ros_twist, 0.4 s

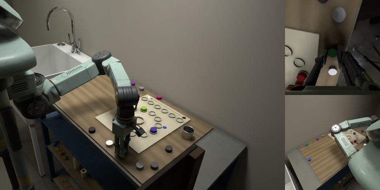R 417 -372 35, 0 0 -100, -98 -17 0, 28. Base. Camera -28 -850 678, 64 58 -51, 71 -70 9

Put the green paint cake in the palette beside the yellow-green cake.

twist: {linear: {x: 0.019, y: 0.007, z: 0.060}, angular: {x: 0.00, y: 0.00, z: 0.00}}
gripper: {position: 0.020}
cmd_vel: {linear: {x: 0.000, y: 0.000}, angular: {z: 0.000}}
